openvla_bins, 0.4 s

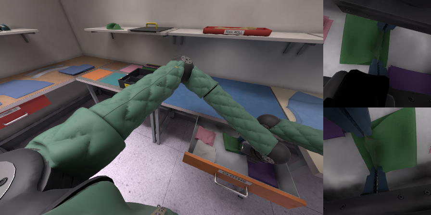R 495 203 676, -4 61 79, -90 -36 24, 4. L 459 258 614, 9 40 91, 90 36 -25, 2. Base. Camera 1262, -1 -76 -65

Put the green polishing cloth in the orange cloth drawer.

131 129 127 128 128 128 45 130 129 128 128 128 128 28 128 128 128
